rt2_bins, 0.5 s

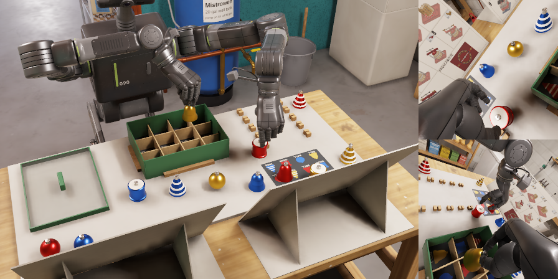R 447 86 1033, 4 2 -100, 76 65 4, 1, tips 15 34 125, 16 56 126, 7 45 63, -10 42 56, -22 42 51. L 596 253 963, -25 9 -96, -91 33 27, 29, tips 15 -16 124, 15 -78 125, 6 -44 74, -10 -40 66, -21 -39 59. Base. Camera 1575 -297 1852, -72 28 -63, 37 93 -1

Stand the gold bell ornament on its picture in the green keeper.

0 97 158 120 129 129 140 255 128 128 128 128 128 128 128 128 128 128 128 128 128 128 128 128 128 128 128 128 128 177 128 128 128 128 128 128 128 128 128 128 128 128 128 128 128 128 128 128
